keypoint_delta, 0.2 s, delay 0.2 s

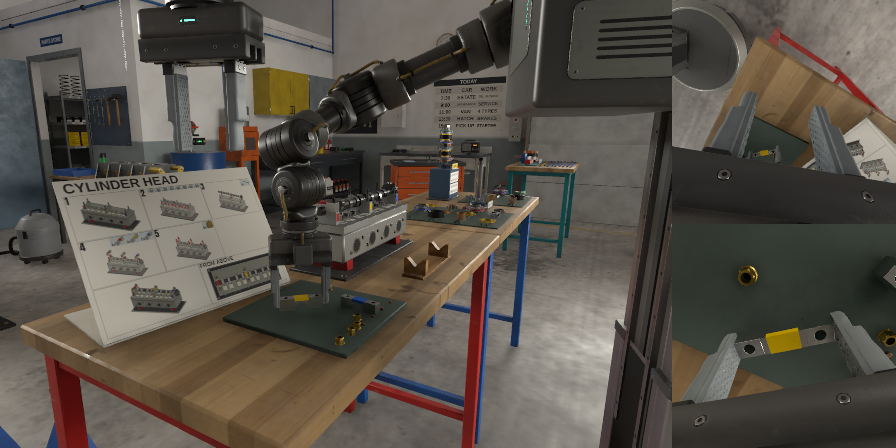R -66 307 771, 0 100 0, 98 0 22, 80. L -130 8 453, 0 100 -1, -97 0 23, 48. Base. Camera 343, 0 21 98, 100 0 0

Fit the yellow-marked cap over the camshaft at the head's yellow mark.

R514419548508500513493499486 L500500500 B500500500
